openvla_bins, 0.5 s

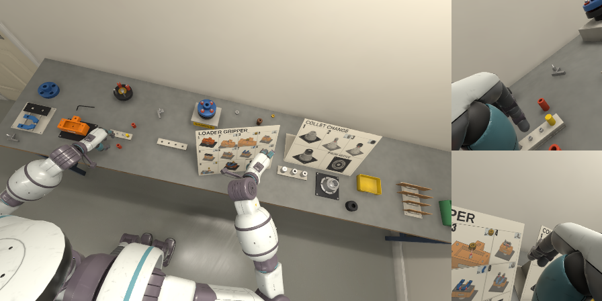R 149 62 987, 12 9 99, 67 -74 -1, 119, tips 21 -14 152, 30 130 154, 6 130 155. L -609 -50 1106, -3 10 99, -35 93 -11, 21, tips 21 -29 154, 23 -86 155, 9 -54 92. Base. Camera 1169, 11 -35 -93

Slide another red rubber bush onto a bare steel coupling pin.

128 128 128 128 128 128 255 128 128 128 128 128 128 128 128 128 134 132 138 129 128 128 43 128 128 128 128 128 128 128 128 128 128 128 128
